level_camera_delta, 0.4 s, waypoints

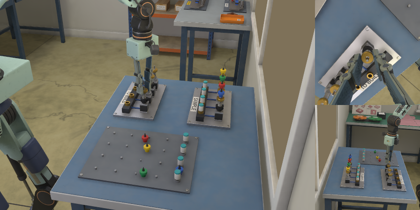R -47 573 1093, 1 100 0, -70 1 -72, 25. Base. Camera 673, 0 51 86, 100 0 0

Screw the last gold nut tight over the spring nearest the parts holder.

R499500500501602501490 B500500500
